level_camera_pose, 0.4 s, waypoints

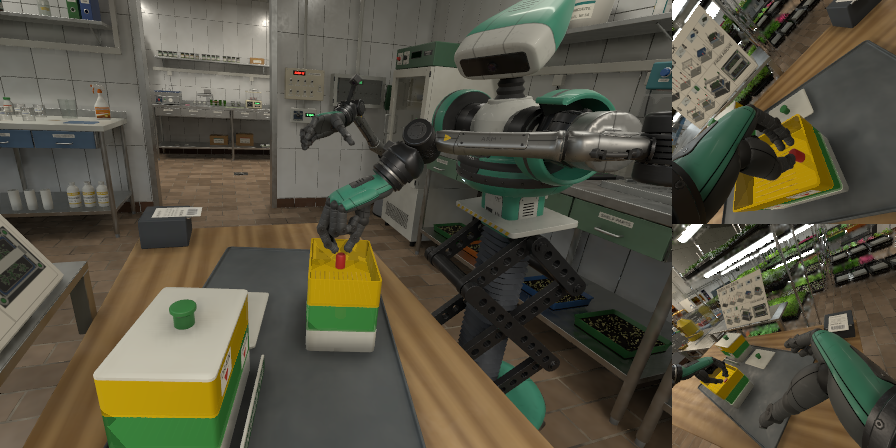R -11 112 941, 19 48 -85, -97 -4 -24, 96, tips 15 -12 123, 21 106 124, 4 106 125, -13 107 122, -28 104 102. L 25 250 584, -8 100 -5, 98 8 15, 10, tips 15 -35 124, 24 -60 126, 6 -60 125, -10 -40 65, -21 -39 59. Camera 388, 2 34 94, 100 -6 0
R497528485519548415403496476096t500500500i500500500m500500500r500500500l500500500 L506563396492600495598508515010t500500500i500500500m500500500r500500500l500500500

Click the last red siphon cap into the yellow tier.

L506564396492600496598508516000t500494500i500509500m500508500r500500501l500500501
